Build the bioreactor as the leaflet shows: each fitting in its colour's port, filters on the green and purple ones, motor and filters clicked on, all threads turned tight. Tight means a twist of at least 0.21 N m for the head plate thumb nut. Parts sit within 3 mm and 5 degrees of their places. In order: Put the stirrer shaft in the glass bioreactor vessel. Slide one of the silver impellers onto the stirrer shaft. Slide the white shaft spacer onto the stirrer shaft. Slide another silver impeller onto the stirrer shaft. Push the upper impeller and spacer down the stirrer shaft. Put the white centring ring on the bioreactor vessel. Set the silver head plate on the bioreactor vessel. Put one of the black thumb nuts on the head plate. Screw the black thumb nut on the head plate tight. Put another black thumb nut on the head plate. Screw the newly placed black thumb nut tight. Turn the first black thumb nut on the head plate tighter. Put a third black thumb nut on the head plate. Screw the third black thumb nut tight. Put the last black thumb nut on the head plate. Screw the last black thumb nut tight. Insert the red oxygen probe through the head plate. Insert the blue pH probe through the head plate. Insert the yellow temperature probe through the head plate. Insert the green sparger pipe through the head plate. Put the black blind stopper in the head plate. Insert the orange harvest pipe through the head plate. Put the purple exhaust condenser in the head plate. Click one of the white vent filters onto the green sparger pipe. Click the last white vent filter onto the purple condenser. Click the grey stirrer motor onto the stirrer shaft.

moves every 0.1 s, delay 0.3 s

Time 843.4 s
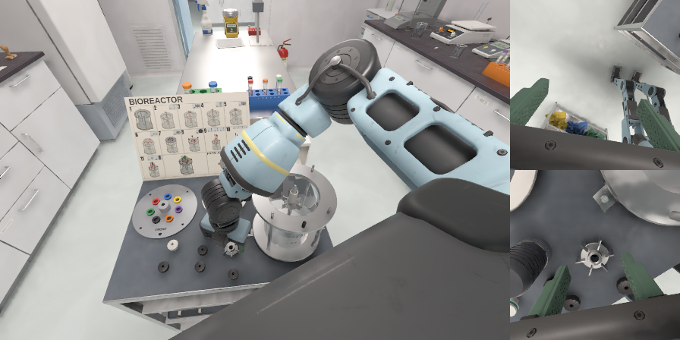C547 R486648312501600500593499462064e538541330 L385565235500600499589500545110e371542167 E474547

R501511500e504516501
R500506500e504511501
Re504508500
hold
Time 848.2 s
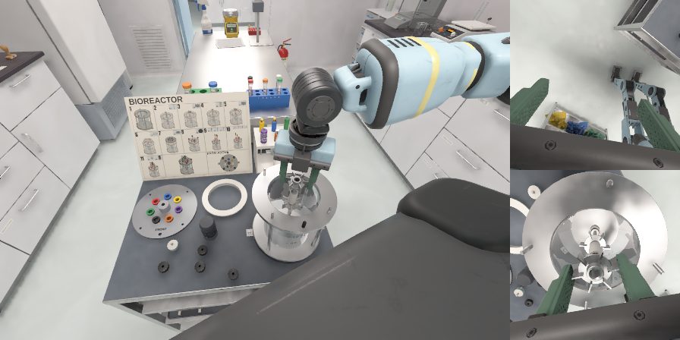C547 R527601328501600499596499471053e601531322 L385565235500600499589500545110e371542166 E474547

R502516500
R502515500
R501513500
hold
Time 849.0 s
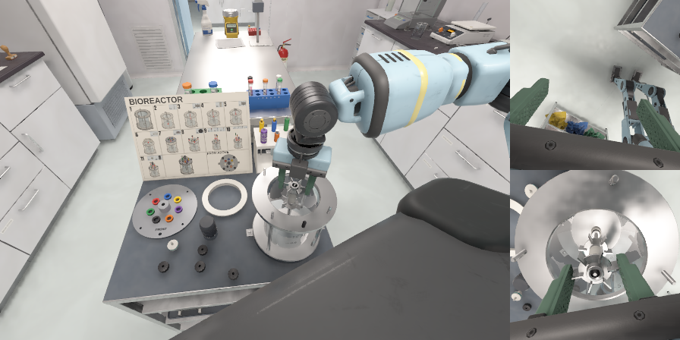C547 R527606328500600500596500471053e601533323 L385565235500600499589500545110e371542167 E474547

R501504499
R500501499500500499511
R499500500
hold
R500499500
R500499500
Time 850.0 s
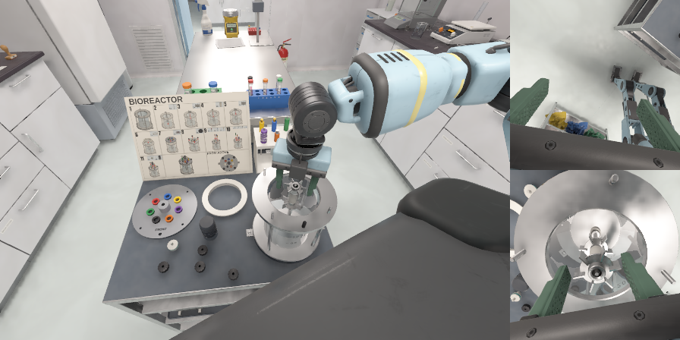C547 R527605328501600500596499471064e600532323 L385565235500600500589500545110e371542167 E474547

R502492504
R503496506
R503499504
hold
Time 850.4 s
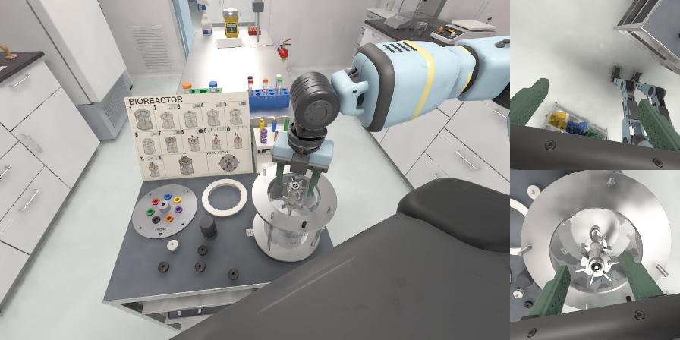C547 R527601328501600500596499471064e601531322 L385565235500600500589500545110e371542167 E474547

hold
R500500500499500500460
R500500500499500500460
R500501500500500500460
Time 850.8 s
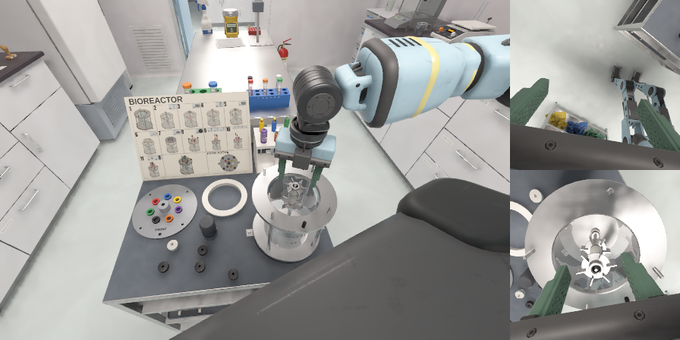C547 R528600329501600500596499471064e602531322 L385565235500600499589500545110e371542166 E474547

R500501500500500500470
hold
hold
hold
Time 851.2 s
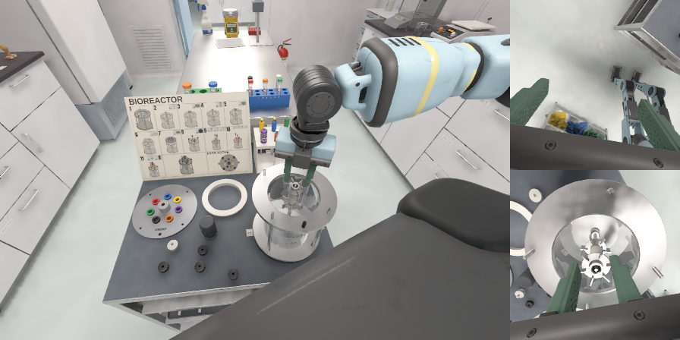C547 R528600329501600499596499471023e602531322 L385565235500600499589500545110e371542166 E474547

hold
R500503500
R499507500501500500500e498499501
R499512500e499499501
R500515500503500500500
R502525500509500497500
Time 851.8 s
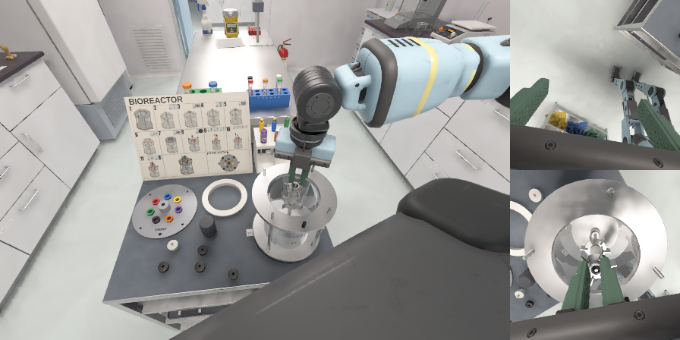C547 R528600329501600499596499471014e602531322 L385565235500600499589500545110e371542167 E474547

R502532500515500494500
R502535500519500493500
R503536500520500493500
R502536499516500495500
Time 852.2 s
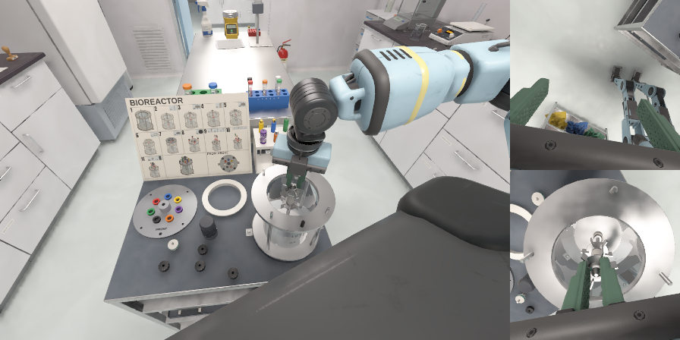C547 R527605331502600507596500471014e600532324 L385566236500600499589500545110e371543167 E474547

R502535500511500496500
R503533500e487526508
R503531500501501499500
R503529500
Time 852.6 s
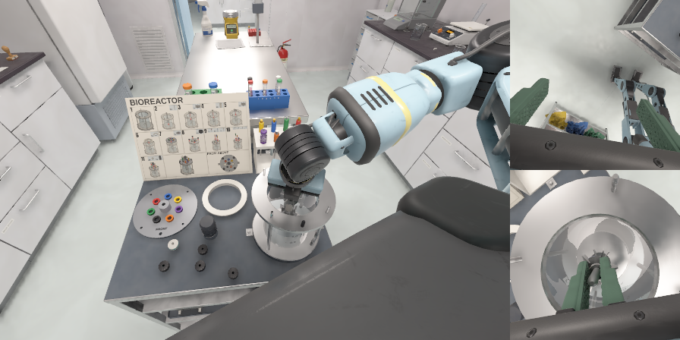C547 R527615331512592536596500471014e588535330 L385566236500600499589500545110e371543167 E474547

R502524501
R502521501
R502519501
hold
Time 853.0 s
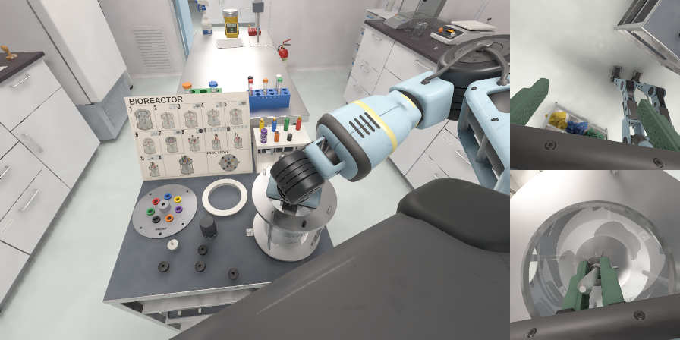C547 R527622330513590540595499470014e586540330 L385565235500600500589500545110e371542167 E474547

hold
R503508501498500500508
R503500501
R502488501
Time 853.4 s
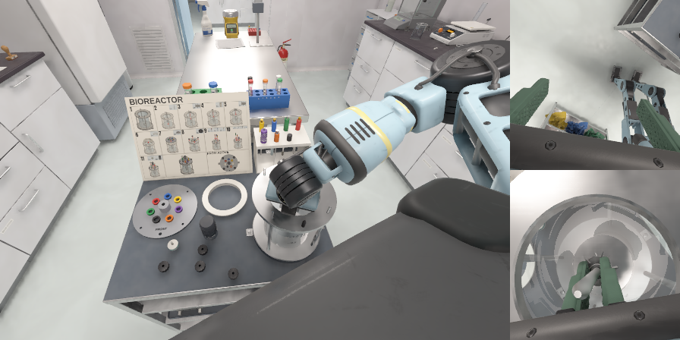C547 R527623330513590541595499470014e586541331 L385565235500600500589500545110e371543167 E474547

R500474501e507483496
R500465499e507478494
R500464499e508480494
R500464500e510481494
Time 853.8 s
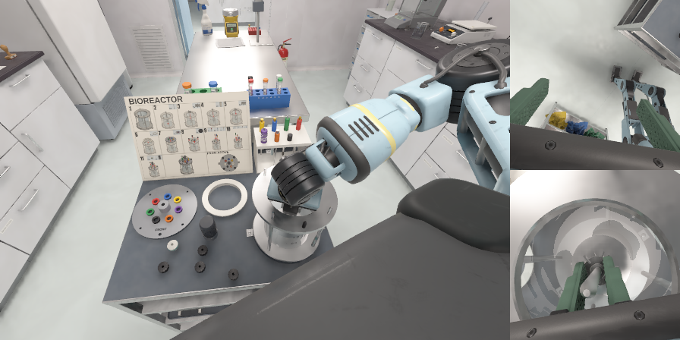C547 R528619330513591539595499470022e588537328 L385564235500600499589500545110e371542166 E474547

R498465501499500500540e506482494 Le500500500
R485466508497500501540
R471472516494500502540
R458486523490500502540
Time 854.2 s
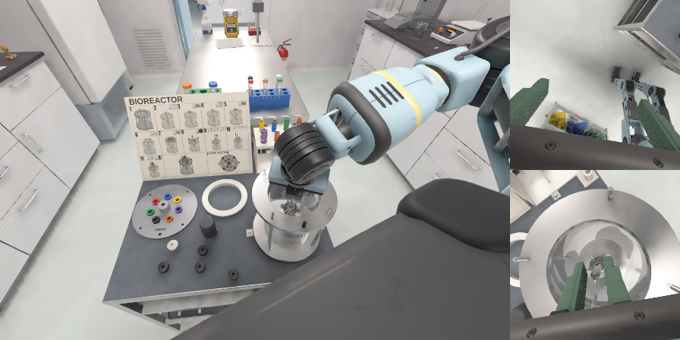C547 R528603329513591539595499470022e592528326 L385564234501600499589500545110e371542166 E474547

R451497527489500503532
R449508528489500504500e459507511
R450516527489500504500e458512510
R452524525489500503500e456518509
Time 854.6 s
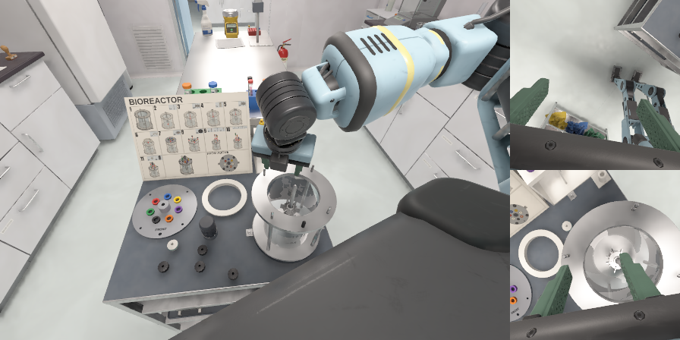C547 R517594336511595531595499470068e585526328 L385565235500600500589500545110e371542167 E474547

R456532524491500503500e457525507
R461539522492500503500e461529504
R467546519493500503500e464532501
R475554514495500502500e467537500
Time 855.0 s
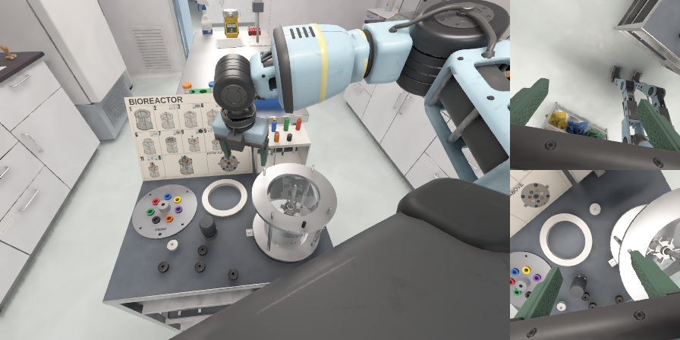C547 R495599347506599513595498470086e566530332 L385565235500600499589500545110e371542167 E474547

R481556511496499502500e473537497
R489552507e480533496
R495543504500500501500e487526496
R498533501e492519497
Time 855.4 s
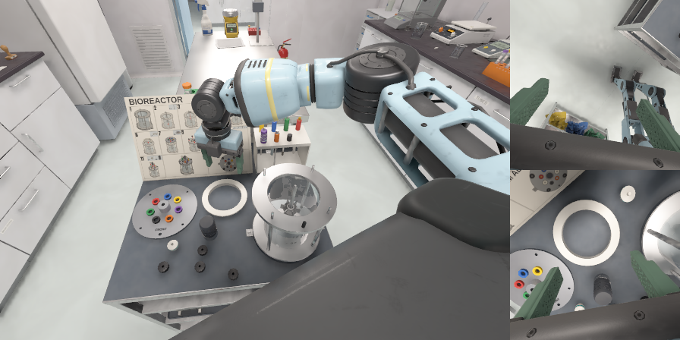C547 R479621356502600501595499470086e547548332 L385565235500600499589500545110e371542166 E474547

R500520501
R500509501
hold
hold
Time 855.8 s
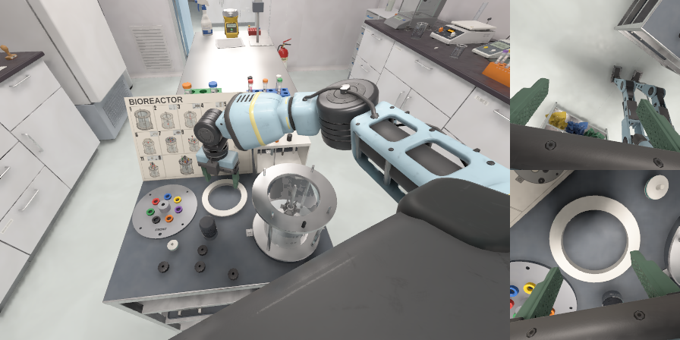C547 R476637358500600499596499470086e543556331 L385565235500600499589500545110e371542166 E474547

hold
Re498496500
Re495489500
R500500499e492484500
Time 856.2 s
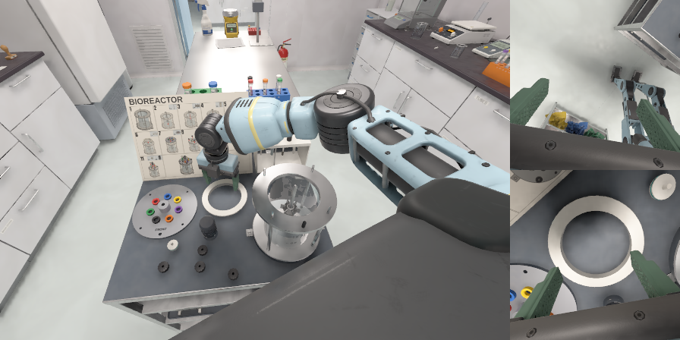C547 R476639358500600500596500470086e542557331 L385565235500600500589500545110e371542167 E474547

Re490483499
R500500500e489483498
Re489485498
Re488485497
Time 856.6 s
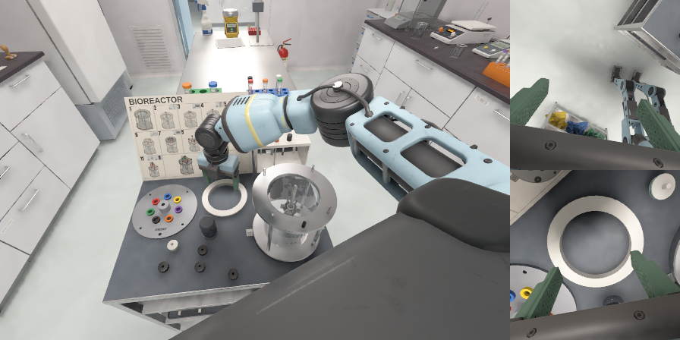C547 R476639358500600500595500470086e539551330 L385565235500600499589500545110e371542166 E474547

Re488485496
Re490489496
hold
hold
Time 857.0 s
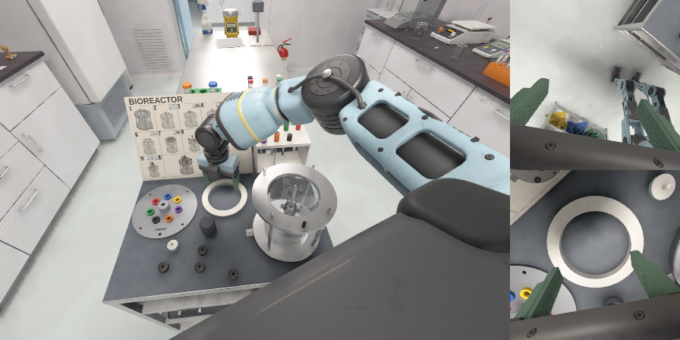C547 R476639358500600500595500470086e536546329 L385565235500600499589500545110e371542166 E474547

hold
hold
R500506500
R501512500
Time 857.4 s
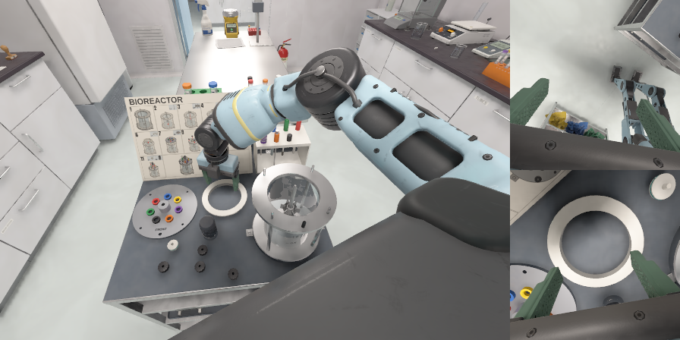C547 R476639358500600500595500470086e533543328 L385565235500600499589500545110e371542167 E474547

R501519500e501520502
R500523500499500500500e502527501
R501527500e501529499
R501525501e500526498
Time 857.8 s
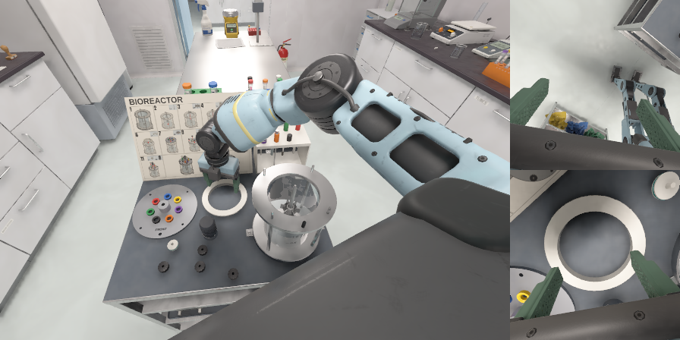C547 R476642358500600500595500470086e533545328 L385565235500600499589500545110e371542167 E474547

R501522500e500522497
R500514500e499516498
R499507500e500510499
R500505499500500500515e501507500
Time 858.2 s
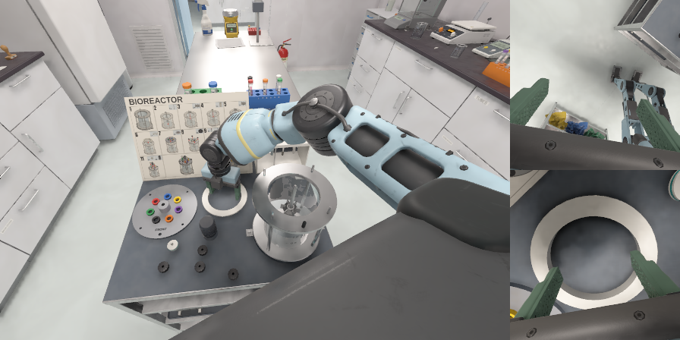C547 R477654358500600499595499470086e534557328 L385565235500600499589500545110e371542166 E474547

Re501503500
hold
hold
hold
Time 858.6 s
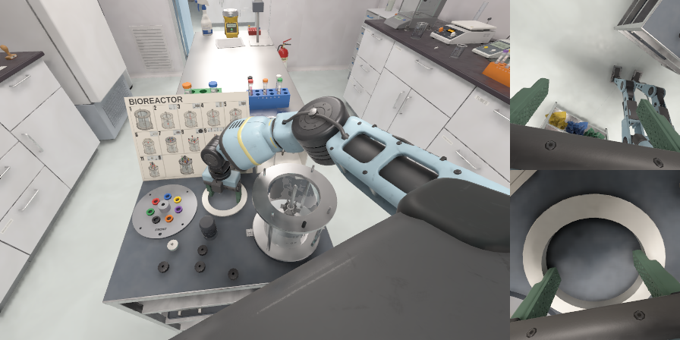C547 R477657358500600499595499470097e534562327 L385565235500600499589500545110e371542166 E474547

hold
R500492500
R500481500
R499465501
R500452500
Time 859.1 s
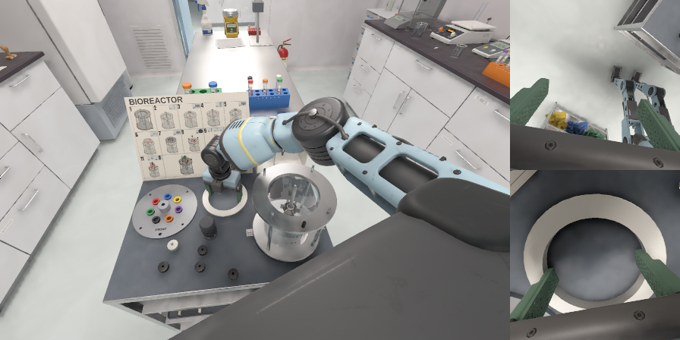C547 R477656358500600499595499470097e534562327 L385565235500600499589500545110e371542167 E474547

R502443499e513461507
R504439498e514459505
R507438496e519458502
R511439493e522459500
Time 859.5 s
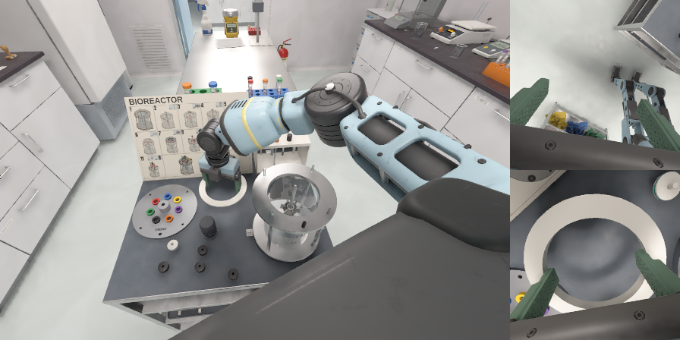C547 R477639358500600499595500470097e538553330 L385565235500600499589500545110e371542166 E474547

R517442490
R523445486
R531451482500500499500
R539458478e545469492
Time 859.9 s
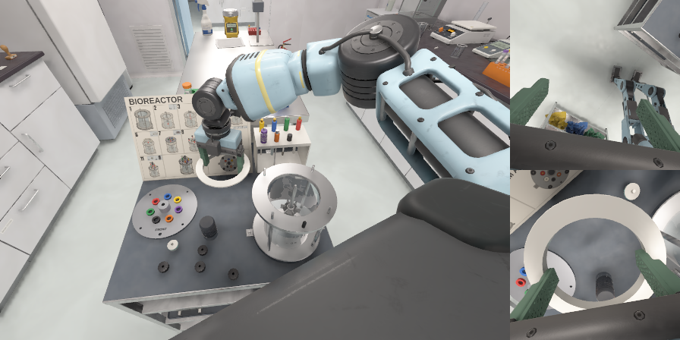C547 R482609355500600499596500470097e550530331 L385565235500600499589500545110e371542166 E474547

R546469473
R550480470
R553492469
R552501470e554502486
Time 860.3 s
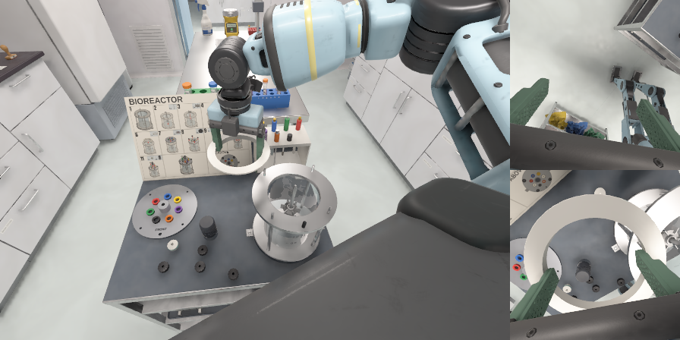C547 R495592347500600500596500470097e564520329 L385565235501600500589500545110e371542166 E474547

R547509473e547512488
R537514477e539519491
R525515485e527517494
R514511492
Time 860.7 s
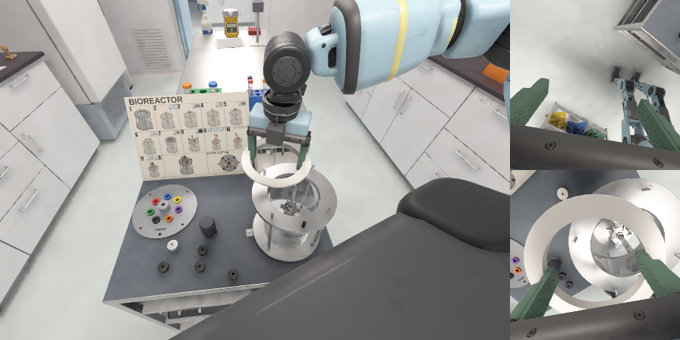C547 R517590333500600500596500471097e588517323 L385565235501600499589500545110e371542166 E474547

R506506496
hold
hold
hold
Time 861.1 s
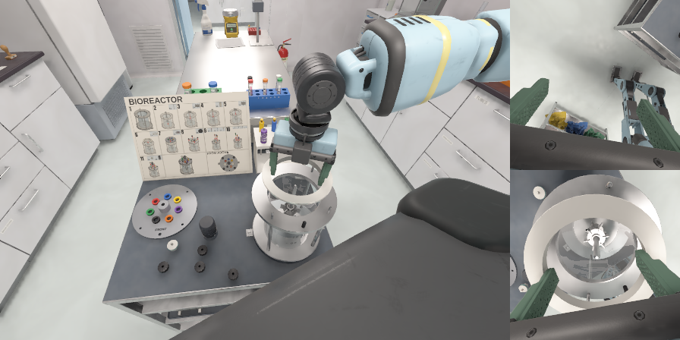C547 R527595328501600499596499471097e601523320 L385565235500600500589500545110e371542166 E474547

R500507500
R500514500
R500522500499500500500
R500526500
R500522500
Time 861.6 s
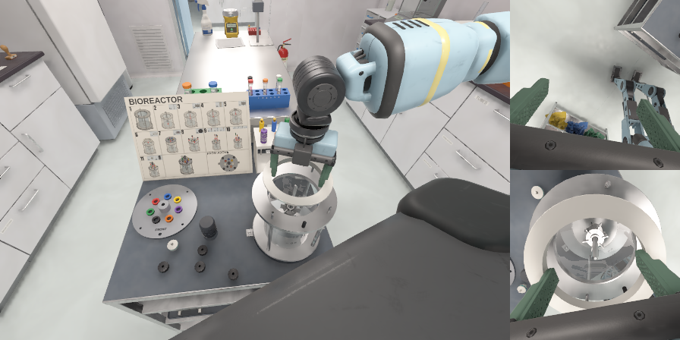C547 R527596328501600499596499471097e601524321 L385565235500600499589500545110e371542167 E474547

R500515500
R500511500e502509502
R500509500e502511502
R500506500
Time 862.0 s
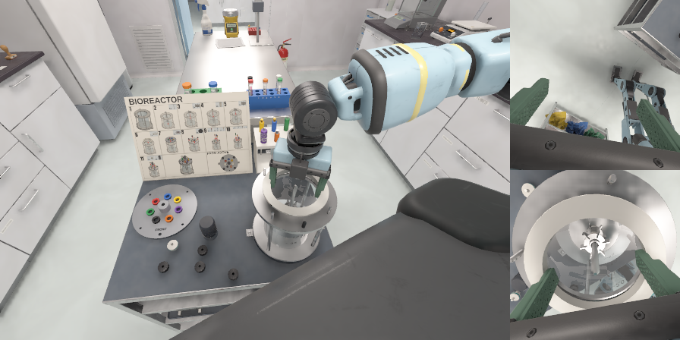C547 R527606327501600498596498470097e599528322 L385565235500600499589500545110e371542166 E474547

R500503500
hold
hold
R501502500
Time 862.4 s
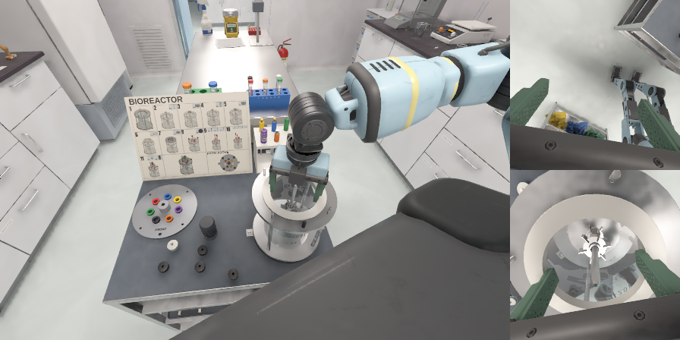C547 R527610328501600498596499470097e599532323 L385565235500600500589500545110e371542166 E474547

R501503500
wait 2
R500502500
R500500500500500500490
R500500500500500500490
hold
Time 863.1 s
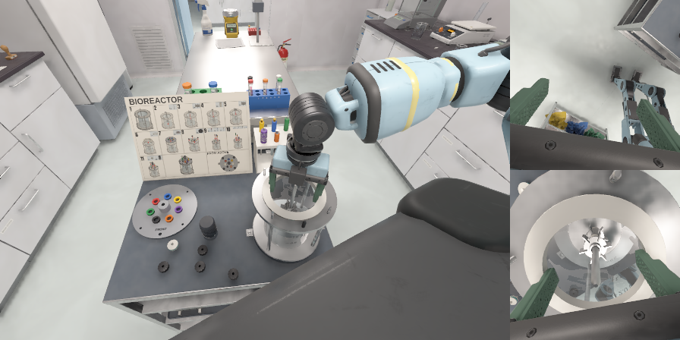C547 R527610328500600499596499470097e599532324 L385565235500600499589500545110e371542167 E474547

hold
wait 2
R500491501
R500482501
R500474500
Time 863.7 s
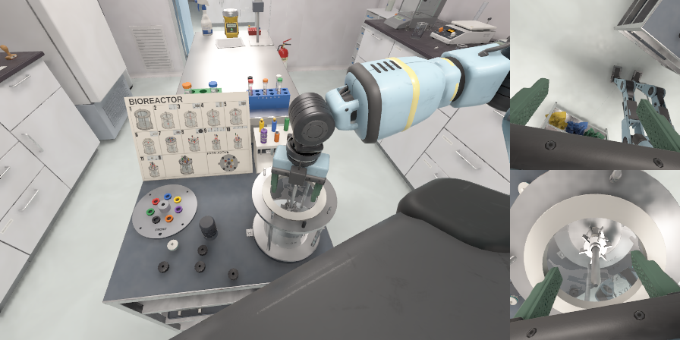C547 R527610328500600499596499470087e600532323 L385565235500600499589500545110e371542166 E474547

R500472499
R500476500
R500483500
R500491500
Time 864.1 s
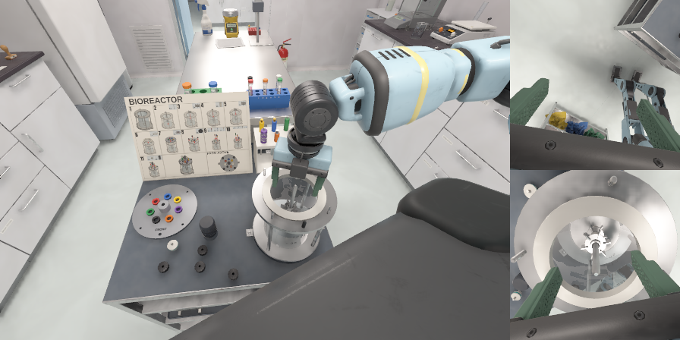C547 R527604328500600499596499470087e601530322 L385565235500600499589500545110e371542166 E474547

R500497500
hold
hold
B500500501
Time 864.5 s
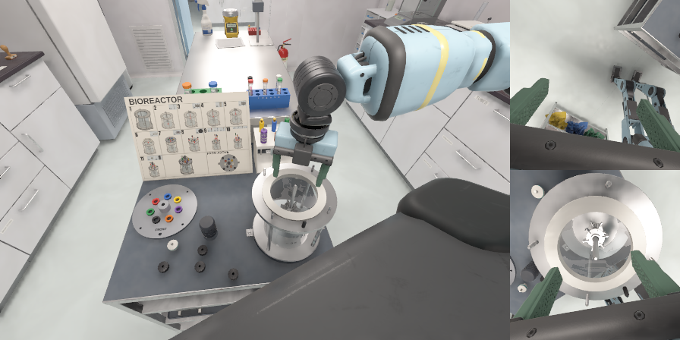C547 R527596328500600499596499471087e602527321 L385565235500600499589500545110e371542166 E474547

B501501509
B503504525
B505507542
B507509555
B508510563
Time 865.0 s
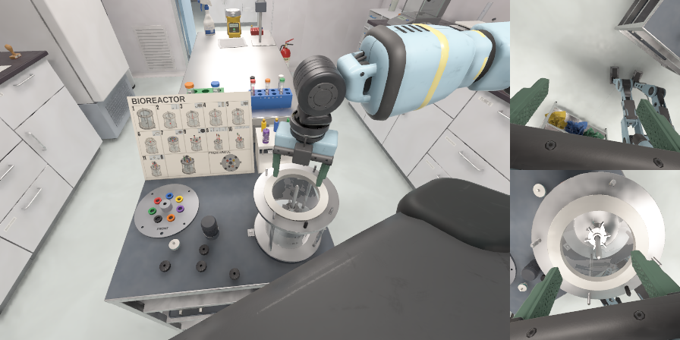C547 R527596328500600499596499471087e603527320 L385565235500600499589500545110e371542168 E474547

B508510566
B508510562
B507508553
B505506539
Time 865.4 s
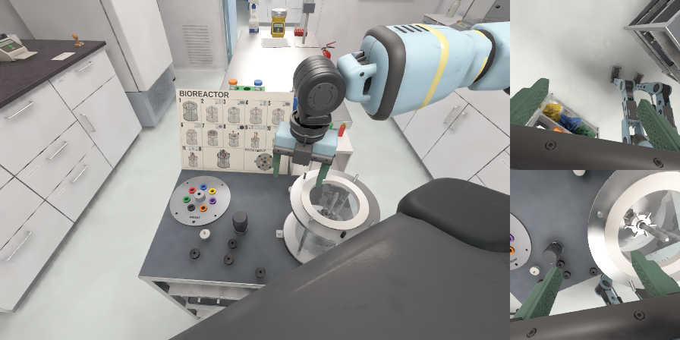C547 R527596328500600498596499471087e605527318 L385565235500600499589500545110e371542170 E474547

B503503522
hold
hold
hold
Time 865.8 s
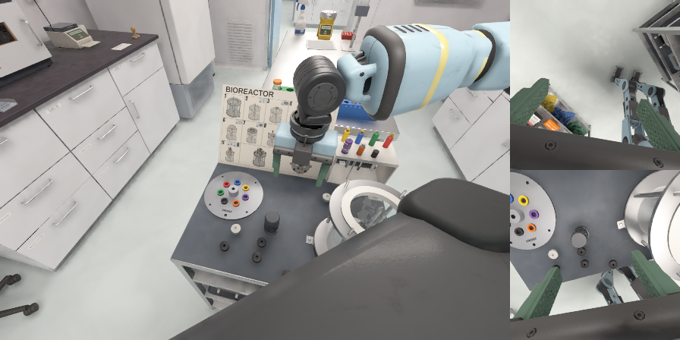C547 R527596328501600498596499470087e603527320 L385565235501600500589500545110e371542168 E474547

hold
hold
E493500
E471498
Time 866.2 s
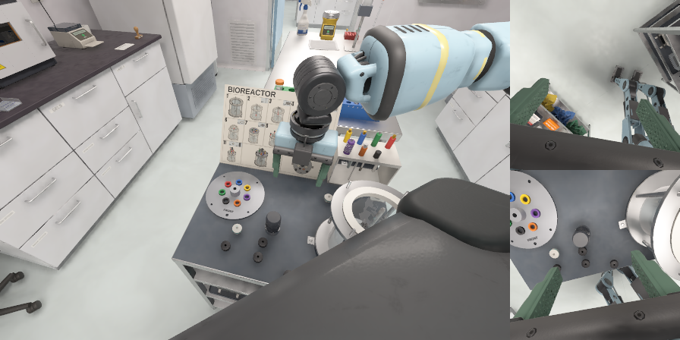C547 R527596328500600498596499471087e602527321 L385565235500600499589500545110e371542166 E474547

E443495
E422493
E420493
E441495
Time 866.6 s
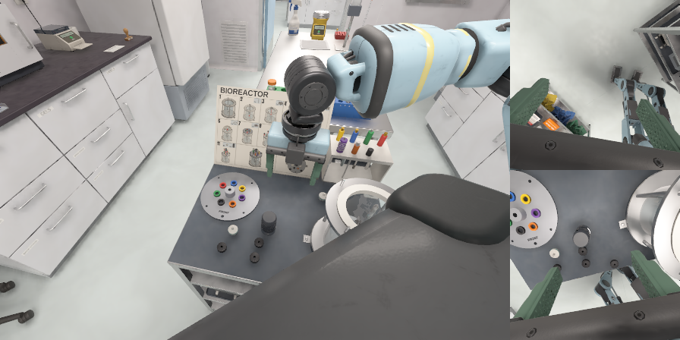C547 R521596329500600499597499477087e596527327 L385565227500600499586500551110e375542158 E470547

hold
hold
hold
hold
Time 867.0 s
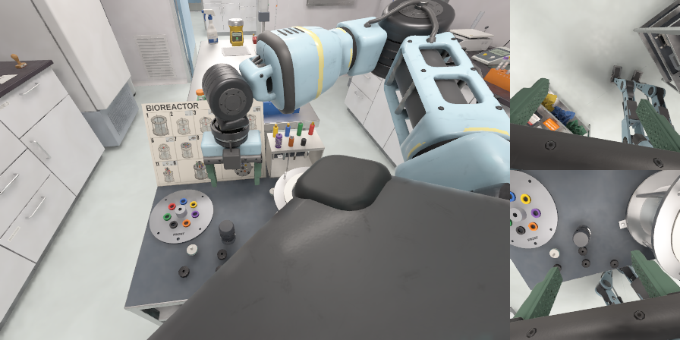C546 R490596330501600499600499507087e562528351 L391565192501600500567500574110e403543123 E452546

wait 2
R492501502
R483503505500500500462
R474512508
R468523509
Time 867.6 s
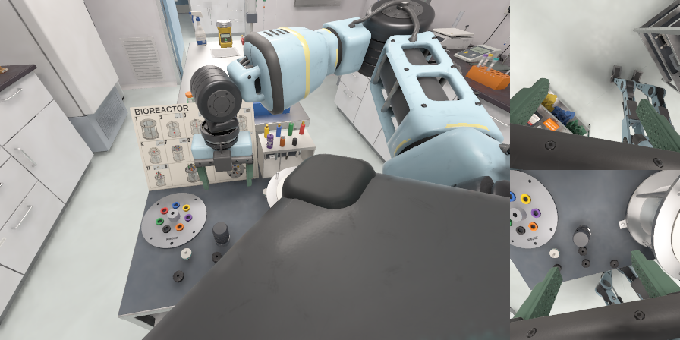C545 R487596329501600499600499510087e559528352 L392565189501600500565500576110e406543120 E451545

R464531510
R462535511e459512499
R462537511e459514497
R463537511e459518495
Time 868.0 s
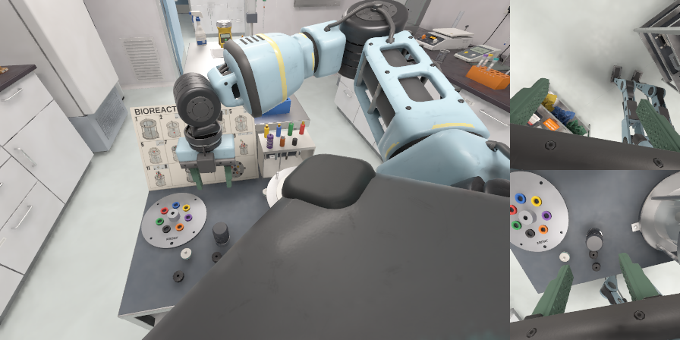C545 R477602332501600499600499510051e548529353 L392565189501600500565500576110e406543120 E451545

R463538511
R463537511501499501500
R464539510
R464538510
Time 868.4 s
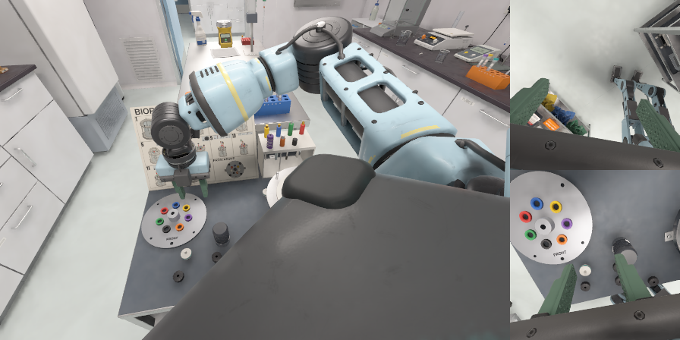C545 R458619338502600499600498510049e526539351 L392565189501600500565500576110e406543120 E451545

R468534509
R474528508
R482519506e481514488
R489512504
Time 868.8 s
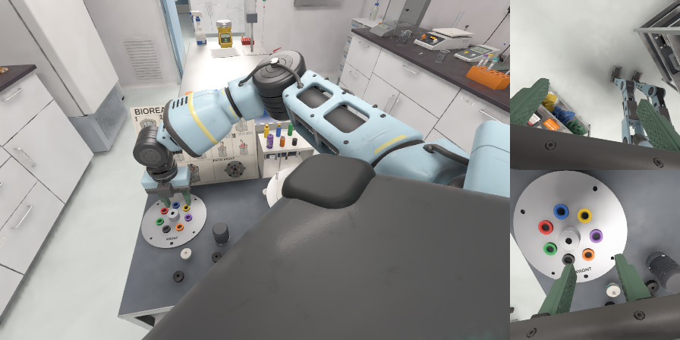C545 R444634342501600499599499510049e513548347 L392565189501600500565500576110e406543120 E451545

R494505502
hold
hold
hold
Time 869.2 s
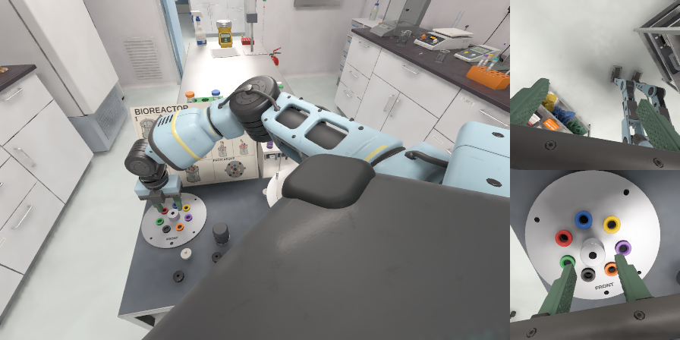C545 R435643345501600499599499510049e504556341 L392565189501600500565500576110e406543120 E451545

R501505501
R501511502
R500517502
R500519501
R500517500
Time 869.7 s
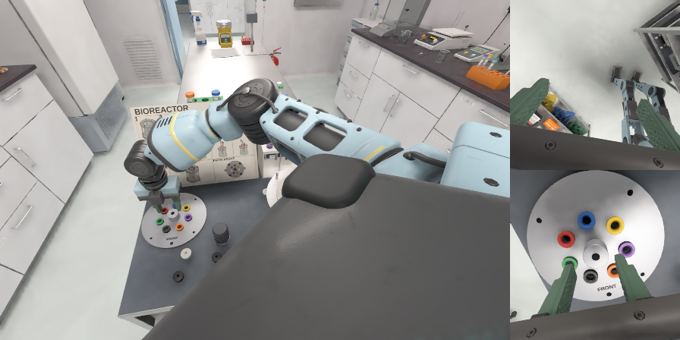C545 R435645345501600500599499510049e504558341 L392565189501600500565500576110e406543120 E451545

R500511500
R500506500
R500503500
hold
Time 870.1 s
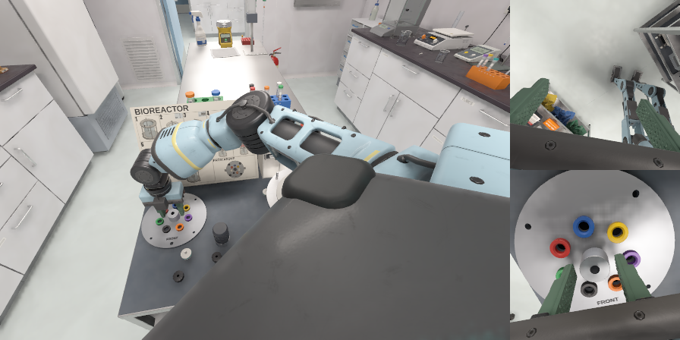C545 R435652345501600499599499510049e503562339 L392565189501600500565500576110e406543120 E451545

hold
R500500500500500500472
hold
hold
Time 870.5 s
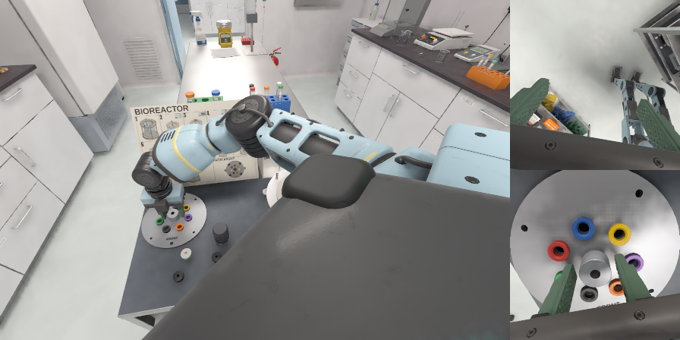C545 R435654345501600500599499510049e503563339 L392565189501600500565500576110e406543120 E451545

hold
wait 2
R500490500
R500478500
R499463501e506474508
